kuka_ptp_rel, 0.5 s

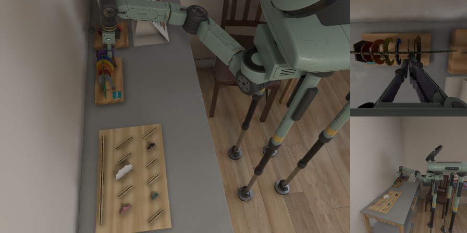R joints 64 97 -75 69 -89 96 6, 808 -297 141, 20 1 -98, 1 -100 0, 2. Torso joints 603. Base. Camera 596 688 1065, -4 -55 -84, -99 11 -2

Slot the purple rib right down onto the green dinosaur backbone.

PTP_REL {A1 0.45, A2 -1.22, A3 -0.76, A4 1.16, A5 -0.69, A6 -1.13, A7 0.42}
GRIP(0.0)
